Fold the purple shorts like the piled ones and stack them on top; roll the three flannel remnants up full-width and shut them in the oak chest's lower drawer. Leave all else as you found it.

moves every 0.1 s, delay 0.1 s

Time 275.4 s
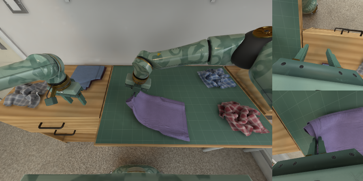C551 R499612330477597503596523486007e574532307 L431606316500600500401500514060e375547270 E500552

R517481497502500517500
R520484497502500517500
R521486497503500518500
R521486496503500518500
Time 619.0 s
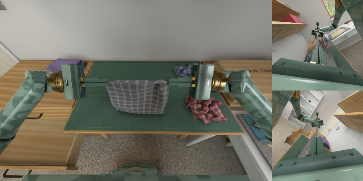C551 R528562308400500501501420560002e621584250 L478561308600500500500580439002e386588252 E500552

R500497500535499500500 L500497500536501500500
R501498500535500500500 L499497500536500499500e519517500
R501498499536500500500 L499497500536500499500
R500497499536500500500 L500497499535500500500
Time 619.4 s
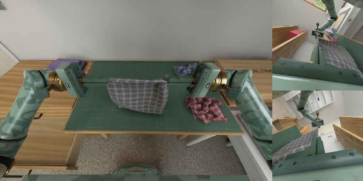C551 R528561308400500501500401513002e615592250 L478560308600500499500599488002e393595253 E500552

R500497500536500500500 L500497499535500500500
R500497500536500500500 L500497499536500500500e519512502
R500497499536500500500e481513503 L500497500536500500500
R500497499536500499500 L500497500536500500500
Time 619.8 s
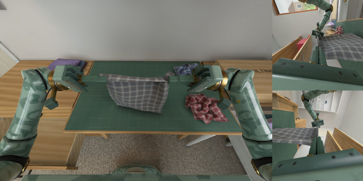C551 R528560308400500501500408461002e608597251 L478559308600500499500592539002e401600253 E500552

R500497499535500499500e481511504 L500497500536500500500
R501497499536500500500 L500496499536500500500
R501497499534499500500 L500497499533500500500e519508502
R500498500521500500500 L499498499521500500500
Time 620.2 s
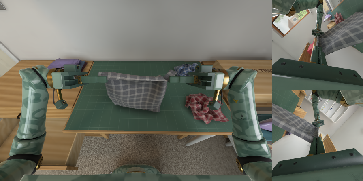C551 R528559308400500501499440420002e600602252 L478558308600501499500561580002e408604255 E500552

R500499500508500500500
L499500500501500500500
L500500500
hold
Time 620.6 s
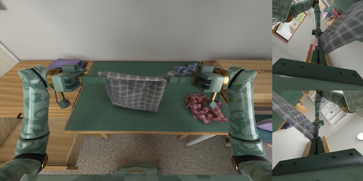C551 R528559308400500501500450413002e597604253 L478558308600500499500550587002e412605255 E500552

hold
hold
hold
hold
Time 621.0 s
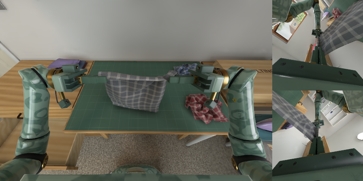C551 R528559308400500501500450413002e597604253 L478558308600500499500550586002e412605255 E500552

hold
hold
hold
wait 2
R500500500514500500500 L499499499515500500500
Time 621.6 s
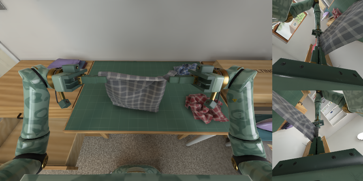C551 R528559308400500501500450413002e597604253 L478558308600500499500550586002e412605255 E500552

R500500500529500500500e483508503 L499499499529500500500
R500499499536500500500 L500499499536500499500
R501499499536500499500 L500499500536500499500e522507503
R501499499536500499500 L500499500536500500500
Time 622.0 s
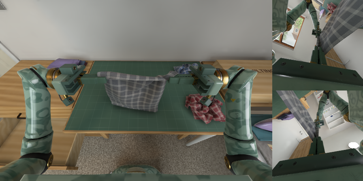C551 R528559308400500501500481402002e592606254 L478558308600500499501519598002e417607256 E500552

R501500500536500500500e478506504 L500499500536499500500
R500500500536500500500 L499500499536500500500
R500500499536500500500 L499500499536500500500e521503504
R500499499536500500500 L500499500536500500500
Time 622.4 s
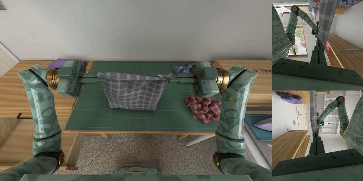C551 R528559308400500501499532405002e583608255 L478558308600500500500468595002e425609257 E500552

R501499499536500500500e480503505 L500499500536500500500
R501500500536500499500 L499499499536500500500
R500500500536500499500 L499500499535500499500e520501504
R500499499536500500500 L500499499536500499500
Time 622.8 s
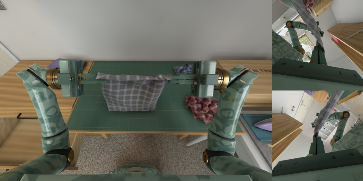C551 R528558308400500501499576434002e575609257 L478558308600500499501424566002e433609259 E500552

R500499499536500500500e480500505 L500499499536500500500
R500500500536500500500 L500499500536499500500
R500500500536500500500 L499500500536500500500
R501500499535500500500 L500500500536500500500e506499502
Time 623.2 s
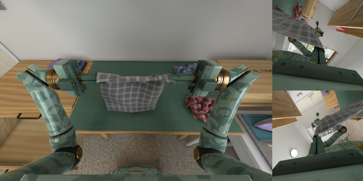C551 R528558308400500501500598481002e567609259 L478558308600500500500402519002e441609261 E500552

R501499499536500499500e494499503 L500499499536500500500e501500500
R500499499536500499500e500499501 L499499499536500500500e499500499
R500500500534500500500e502500500 L499500499533500500500e500500500
R501500500522500500500 L500500499521500500500
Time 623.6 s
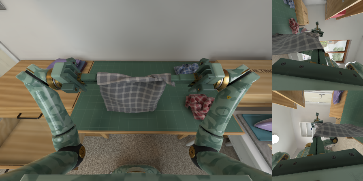C551 R528558308400500501501595533002e564609260 L478558308600500500500405467002e442609261 E500552

L500500499508500500500
hold
hold
L499499500
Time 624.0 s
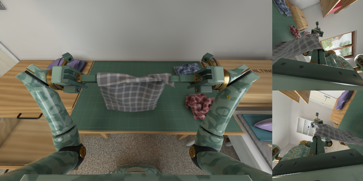C551 R528558308400500501501587550002e564609260 L478558308600500500500413450002e443609261 E500552

hold
hold
hold
hold
